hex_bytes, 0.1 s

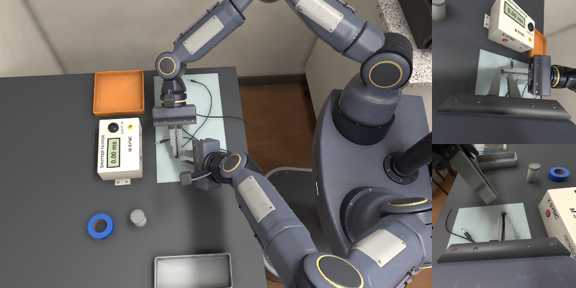R -58 888 381, 8 60 -80, -100 0 -9, 4. L -32 841 342, -54 72 43, -8 -56 82, 15. Camera 919, 5 91 41, 100 -5 0

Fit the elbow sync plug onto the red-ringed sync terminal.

7FD8237EC818857807FF57F8806836800800800DCE
